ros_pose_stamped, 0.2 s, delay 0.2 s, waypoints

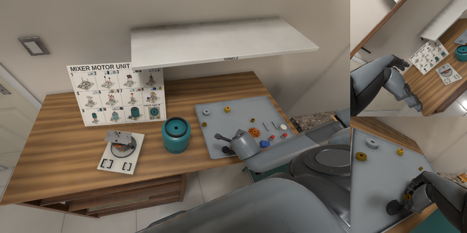R 336 -395 921, 0 0 -100, 56 -83 0, 17, tips 17 30 123, 25 64 124, 6 63 124, -13 40 60. L 390 328 1487, 0 1 -100, -94 34 0, 96, tips 17 13 122, 29 -106 123, 6 -107 125, -18 -107 121. Base. Head -20 54. Camera 119 -25 1591, 56 -20 -80, -34 -94 0
right_pose: {position: {x: 0.3358, y: -0.3950, z: 0.9209}, orientation: {x: -0.956, y: -0.294, z: 0.002, w: 0.001}}
right_gripper: {position: 0.0167}
right_thumb: {thumb_x: 0.0169, thumb_y: 0.0304, thumb_z: 0.1232}
right_index: {index_x: 0.0250, index_y: 0.0637, index_z: 0.1244}
right_middle: {middle_x: 0.0056, middle_y: 0.0635, middle_z: 0.1240}
right_ring: {ring_x: -0.0133, ring_y: 0.0403, ring_z: 0.0597}
left_pose: {position: {x: 0.3897, y: 0.3282, z: 1.4866}, orientation: {x: -0.572, y: 0.820, z: 0.003, w: 0.003}}
left_gripper: {position: 0.0960}
left_thumb: {thumb_x: 0.0169, thumb_y: 0.0127, thumb_z: 0.1219}
left_index: {index_x: 0.0291, index_y: -0.1060, index_z: 0.1235}
left_middle: {middle_x: 0.0056, middle_y: -0.1069, middle_z: 0.1246}
left_ring: {ring_x: -0.0180, ring_y: -0.1070, ring_z: 0.1210}
base: {forward: 0.0000, left: 0.0000, turn_left: 0.000}
head: {pan: -0.343, tilt: 0.935}

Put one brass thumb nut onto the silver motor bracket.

right_pose: {position: {x: 0.3579, y: -0.3922, z: 0.9510}, orientation: {x: -0.957, y: -0.292, z: 0.003, w: -0.001}}
right_gripper: {position: 0.0021}
right_thumb: {thumb_x: 0.0180, thumb_y: 0.0426, thumb_z: 0.1201}
right_index: {index_x: 0.0250, index_y: 0.0582, index_z: 0.1228}
right_middle: {middle_x: 0.0056, middle_y: 0.0574, middle_z: 0.1213}
right_ring: {ring_x: -0.0132, ring_y: 0.0412, ring_z: 0.0575}
left_pose: {position: {x: 0.3902, y: 0.3283, z: 1.4864}, orientation: {x: -0.572, y: 0.820, z: 0.002, w: 0.003}}
base: {forward: 0.0001, left: 0.0000, turn_left: 0.001}
